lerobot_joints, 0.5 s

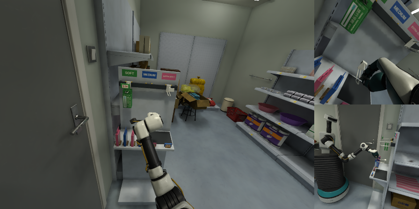R joints 48 13 92 -17 -74 25, 669 -397 178, 35 -23 -91, 77 -48 42, 0, tips 15 40 124, 24 53 125, 6 54 125, -10 42 56, -22 42 51. Torso joints 206. Base. Head -35 16. Camera 159 -57 602, 73 -54 -41, -56 -82 10
{"j1.pos": 47.6, "j2.pos": 12.7, "j3.pos": 91.7, "j4.pos": -16.7, "j5.pos": -74.3, "j6.pos": 25.4, "grip.pos": 0, "thumb_x.pos": 15.0, "thumb_y.pos": 40.3, "thumb_z.pos": 123.8, "index_x.pos": 23.7, "index_y.pos": 52.6, "index_z.pos": 125.2, "middle_x.pos": 6.3, "middle_y.pos": 53.6, "middle_z.pos": 125.1, "ring_x.pos": -10.1, "ring_y.pos": 42.3, "ring_z.pos": 56.3, "little_x.pos": -21.8, "little_y.pos": 41.8, "little_z.pos": 50.9, "t1.pos": 206.0, "forward.pos": 0.0, "left.pos": 0.0, "turn_left.pos": 0.0, "pan.pos": -34.6, "tilt.pos": 16.0}

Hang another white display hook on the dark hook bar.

{"j1.pos": 61.9, "j2.pos": 9.1, "j3.pos": 93.5, "j4.pos": -20.3, "j5.pos": -88.4, "j6.pos": 17.9, "grip.pos": 0, "thumb_x.pos": 16.9, "thumb_y.pos": 53.5, "thumb_z.pos": 119.0, "index_x.pos": 21.9, "index_y.pos": 45.3, "index_z.pos": 122.2, "middle_x.pos": 5.5, "middle_y.pos": 46.6, "middle_z.pos": 121.5, "ring_x.pos": -10.6, "ring_y.pos": 41.9, "ring_z.pos": 56.7, "little_x.pos": -21.2, "little_y.pos": 41.1, "little_z.pos": 51.4, "t1.pos": 206.0, "forward.pos": 0.1, "left.pos": -0.1, "turn_left.pos": 0.0, "pan.pos": -34.4, "tilt.pos": 16.0}
